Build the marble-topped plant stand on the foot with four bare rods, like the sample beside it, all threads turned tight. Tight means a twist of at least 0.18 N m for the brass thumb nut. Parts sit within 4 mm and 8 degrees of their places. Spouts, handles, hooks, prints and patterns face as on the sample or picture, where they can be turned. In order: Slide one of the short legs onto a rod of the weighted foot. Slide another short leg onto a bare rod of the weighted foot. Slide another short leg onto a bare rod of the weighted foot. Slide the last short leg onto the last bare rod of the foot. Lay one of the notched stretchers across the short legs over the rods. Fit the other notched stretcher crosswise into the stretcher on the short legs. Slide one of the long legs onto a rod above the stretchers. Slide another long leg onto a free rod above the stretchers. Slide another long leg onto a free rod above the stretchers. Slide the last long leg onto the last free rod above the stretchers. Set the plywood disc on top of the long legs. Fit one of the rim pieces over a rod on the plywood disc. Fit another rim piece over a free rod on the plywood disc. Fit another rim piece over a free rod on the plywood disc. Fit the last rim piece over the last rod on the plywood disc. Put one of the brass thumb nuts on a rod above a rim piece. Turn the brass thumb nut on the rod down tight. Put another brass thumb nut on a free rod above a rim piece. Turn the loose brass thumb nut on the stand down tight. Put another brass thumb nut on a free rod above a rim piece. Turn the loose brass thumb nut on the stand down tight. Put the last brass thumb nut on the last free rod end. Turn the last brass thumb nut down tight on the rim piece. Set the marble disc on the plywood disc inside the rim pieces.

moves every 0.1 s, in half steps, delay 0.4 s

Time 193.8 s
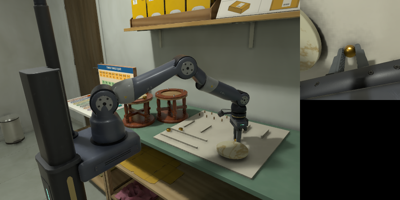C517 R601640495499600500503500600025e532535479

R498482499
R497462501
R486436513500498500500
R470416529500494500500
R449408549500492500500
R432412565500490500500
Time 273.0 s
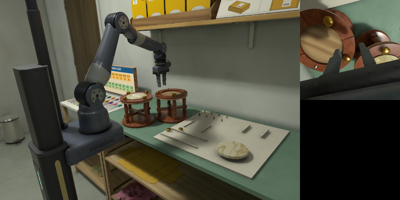C517 R512584572500600500447500415042e461483520

R509600420500440500500
R506602437498452499500
R504598454498466499500
R502574476500480500500
R502546489500492500500
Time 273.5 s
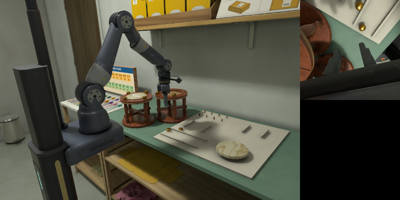C517 R515608546499600500513500401042e471487515

R499520497
R498506499
hold
hold
R500514500
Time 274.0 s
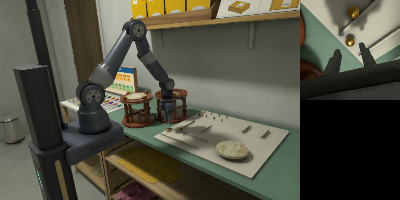C517 R516628538499600500535500406042e481495518

R500530500
R500538500
R498536499501500498500
R498532499
R498526499
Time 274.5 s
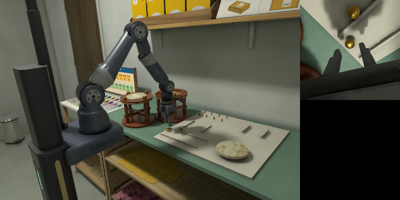C517 R516632538499600499534500406042e483498519

R500514500
hold
hold
R498498499500500500460
R498498499500500500460
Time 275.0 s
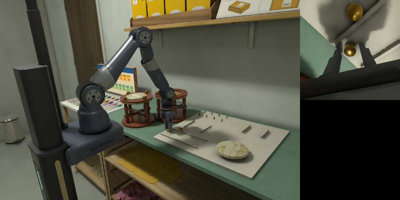C517 R516639538500600500534500406042e487503521

R499498497500500500462
hold
hold
hold
hold
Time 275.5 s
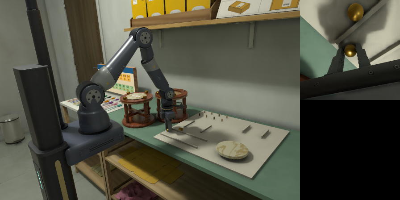C517 R516639538500600500534500406025e487503521

hold
R498482499
R499460502
R500428504500496500500
R499402509500492500500
R500384523500482500500
R503378539500470500500
R504386558499456502500
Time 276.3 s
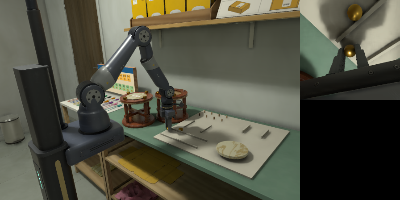C517 R516634538500600500535500406024e483497519

R507394576500444500500
R509410593500432500500
R509426604500424500500
R512442615500414500500
R513456623502410501500
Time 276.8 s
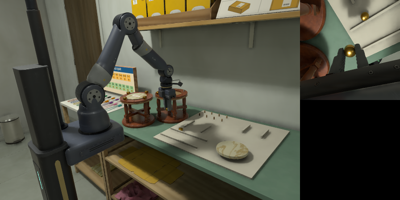C517 R517603549500600499560500420024e467485516

R513472625502408501500
R513484630500404500500
R512498631500402500500
R512508627503404499500
R513518614503414499500
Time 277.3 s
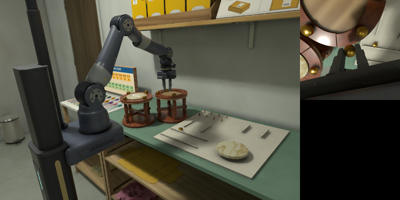C517 R520587579499600499599501483024e467491529

R511522594503430499500
R505526563503454499500
R504522533503474499500
R503510511
R502502501
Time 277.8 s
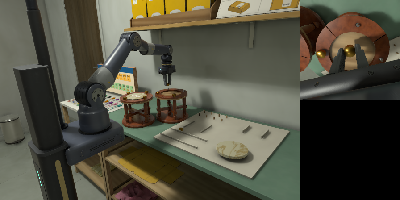C517 R524589613499600499577502563024e474516549

hold
hold
hold
hold
R501496498
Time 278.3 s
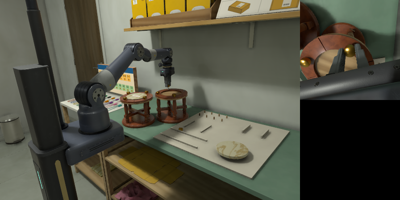C517 R524593620499600500565501576024e475522553

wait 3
R500500496
R500504496
R500506496
R499508497
R499508497
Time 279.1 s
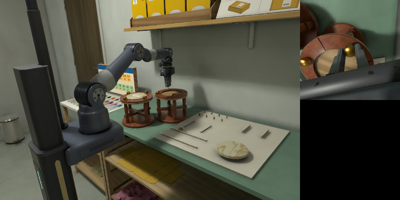C517 R525593620499600500565501576024e475522553

R499510497
R499508497
hold
R499498497
hold
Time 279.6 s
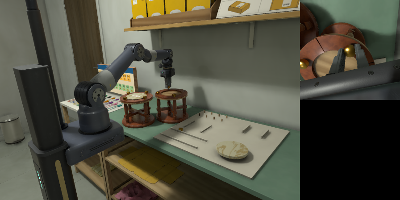C517 R525595619499600500565501576024e475522553

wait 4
R499498497500548500500
R500498496500596500500
R500498496500616500500
R499498497500618500500
R501498498500618500500
R501498498500620500500
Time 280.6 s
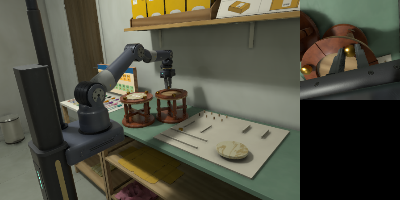C517 R525596619499600500587501549024e475522553

R501498498500616500500
R502498497500618500500
R502498497500618500500
R502498497500618500500
R502498497500620500500
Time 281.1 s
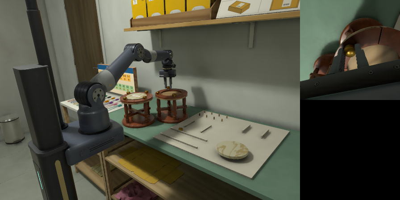C517 R525596619500600500584500445024e475522553

R502498497500618500500
R502498497500618500500
R502498497500618500500
R502498497500618500500
R500498496500620500500
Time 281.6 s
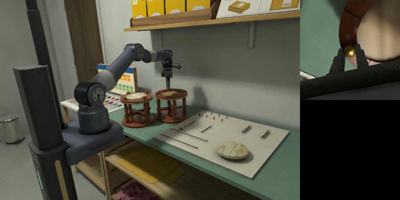C517 R525596620500600500490500401024e475523553

R500498496500620500500
R500498496500618500500
R500498496500618500500
R500498496500612500500
R500498496500578500500
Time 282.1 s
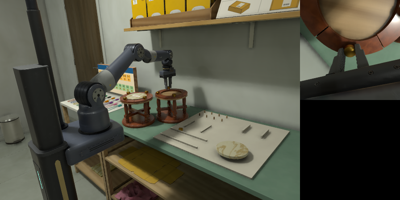C517 R525596620500600499407500464024e475523553

R500498496500540500511
R500498496500514500500
hold
hold
hold
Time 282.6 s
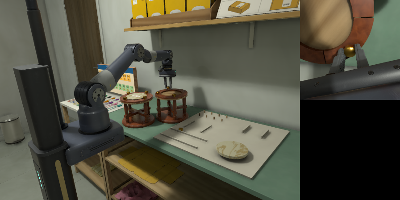C517 R525596619500600499410500543033e475523553

hold
hold
hold
R498498499
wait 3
R499500497500452500500
R499500497500402500500
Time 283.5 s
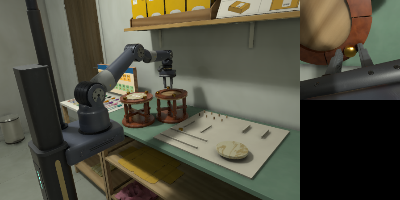C517 R525596620500600499410500543035e475523553

R499498497500380500500
R499496497500380500500
R499498497500380500500
R499498497500380500500
R501498498500380500500
R501498498500378500500
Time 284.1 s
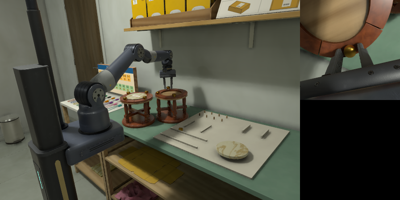C517 R525596619500600499403500476035e475523553

R499498497500380500500
R499498497500380500500
R499498497500380500500
R499498497499380502500
R499498497499380502500
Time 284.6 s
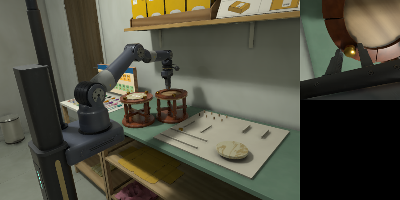C517 R525596620500600499479499402035e475522553

R499498497500380500500
R499498497500378500500
R499498497500380500500
R499500497500380500500
R499498497500380500500
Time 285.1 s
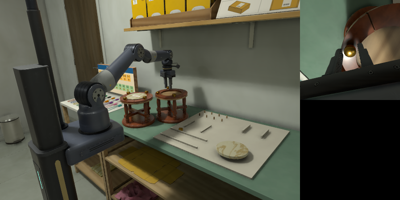C517 R525596619500600499585500447035e475523553

R499498497500380500500
R499498497500380500500
R499498497500380500500
R501498498500380500500
R499498497500380500500
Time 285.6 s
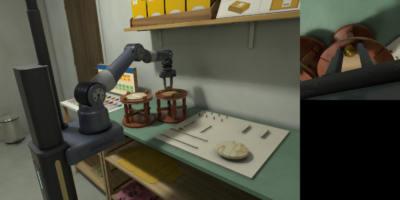C517 R525596619500600499590501544035e475523553

R499500497500380500500
R499498497500380500500
R499498497500386500465
R499498497500422500500
R499498497500462500500
